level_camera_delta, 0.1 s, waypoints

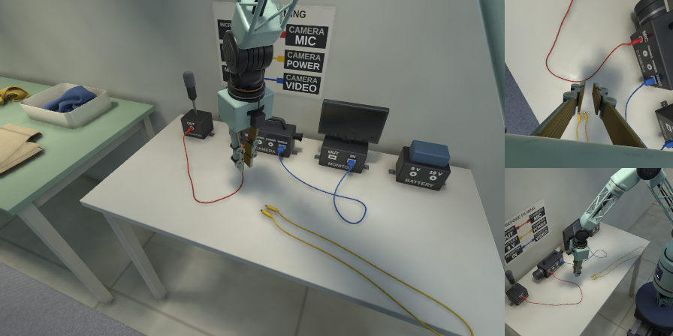R -39 514 624, -7 99 11, 80 -1 60, 21. Base. Camera 631, -2 66 75, 100 3 0

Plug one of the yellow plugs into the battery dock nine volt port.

R560509440496470498500
